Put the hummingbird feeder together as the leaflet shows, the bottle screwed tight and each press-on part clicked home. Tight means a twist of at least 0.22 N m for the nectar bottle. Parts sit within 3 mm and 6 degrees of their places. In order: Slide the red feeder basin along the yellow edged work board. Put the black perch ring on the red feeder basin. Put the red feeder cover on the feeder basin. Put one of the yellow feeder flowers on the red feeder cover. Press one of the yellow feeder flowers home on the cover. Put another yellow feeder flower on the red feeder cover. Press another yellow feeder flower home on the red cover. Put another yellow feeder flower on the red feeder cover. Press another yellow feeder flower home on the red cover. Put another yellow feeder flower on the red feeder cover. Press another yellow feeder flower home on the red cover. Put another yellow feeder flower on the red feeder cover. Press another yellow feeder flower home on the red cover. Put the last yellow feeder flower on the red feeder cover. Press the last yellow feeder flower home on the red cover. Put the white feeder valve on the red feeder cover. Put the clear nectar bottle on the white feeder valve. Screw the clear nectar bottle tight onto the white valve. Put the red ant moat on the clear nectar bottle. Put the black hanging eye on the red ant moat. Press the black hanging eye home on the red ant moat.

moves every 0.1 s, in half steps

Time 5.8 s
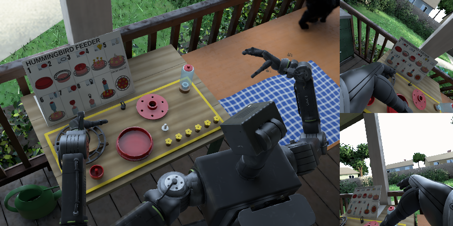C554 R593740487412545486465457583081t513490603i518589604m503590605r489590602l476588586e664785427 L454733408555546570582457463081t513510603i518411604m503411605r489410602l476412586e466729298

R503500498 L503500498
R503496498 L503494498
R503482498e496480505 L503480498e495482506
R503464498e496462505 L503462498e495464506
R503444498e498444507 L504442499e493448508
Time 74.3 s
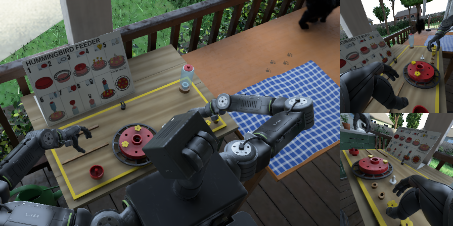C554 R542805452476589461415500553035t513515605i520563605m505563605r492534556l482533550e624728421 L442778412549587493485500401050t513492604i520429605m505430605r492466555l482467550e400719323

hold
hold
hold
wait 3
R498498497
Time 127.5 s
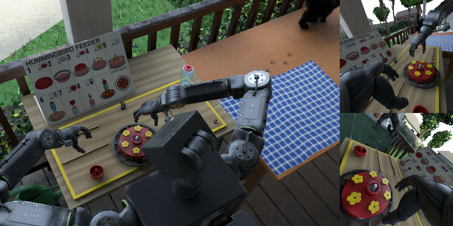C554 R498791452496600497402497521069t513498605i520580605m505580605r491534556l482533550e591724443 L442778412549587493485500401050t513492604i520429605m505430605r492466555l482467550e400719323

R579446621502518499500
R580444620500520497500
R581444621500518497500
R581444621502520496500
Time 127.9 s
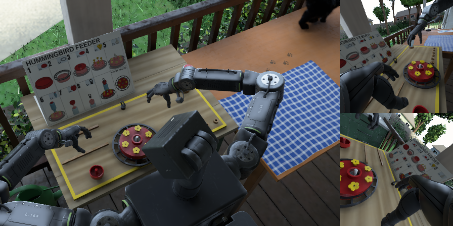C554 R510783471497600498405498531072t512496605i520581605m505581605r491534556l482533550e600720440 L442778412549587493485500401050t513492604i520429605m505430605r492466555l482467550e400719323

R581446621503518498500
R580446620503518498500e514488492
R581446621502518499500e503486498
R580444620502520499500
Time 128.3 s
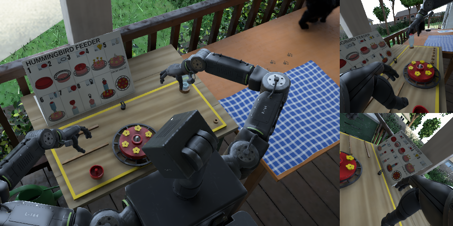C554 R522775490498600499408499540072t512496605i520581605m505581605r491534556l482533550e603719438 L442778412549587493485500401050t513492604i520429605m505430605r492466555l482467550e400719323

R580446623503520498500
R579448621502520496500
R574460614502518496500
R568478604502516496500
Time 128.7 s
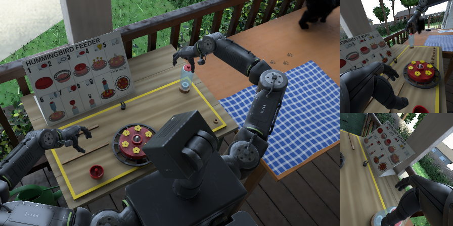C554 R534768508499600499413500549072t512496605i520581605m505581605r491534556l482533550e601718439 L442778412549587493485500401050t513492604i520429605m505430605r492466555l482467550e400719323

R550510575503512498500
R533534545
R515536521
hold
